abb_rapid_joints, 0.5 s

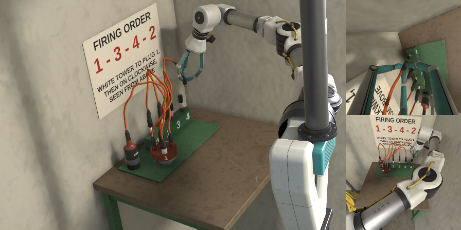R joints 111 69 -110 48 -76 69 32, 661 -669 216, 44 -3 -90, -51 82 -27, 12, tips 0 -10 199, 13 7 199, -10 7 199. Torso joints 357. Base. Camera -255 1058 1125, 44 -76 -48, -89 -43 -13
MoveAbsJ [111.2,69.1,-109.5,47.9,-75.6,68.5,31.6], vmax, fine, tool0;
g_MoveTo 12.0;
Set_thumb [0.0,-10.4,199.2];
Set_index [13.0,6.6,199.5];
Set_middle [-10.0,7.2,199.2];
Set_torso [356.7];
Set_base [0.0,0.0,0.0];

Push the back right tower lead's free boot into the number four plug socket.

MoveAbsJ [104.9,68.3,-107.7,45.7,-70.1,61.5,33.2], vmax, fine, tool0;
g_MoveTo 0.0;
Set_thumb [0.0,-4.8,197.4];
Set_index [2.5,1.8,195.6];
Set_middle [-2.1,1.1,196.2];
Set_base [0.1,0.0,0.0];
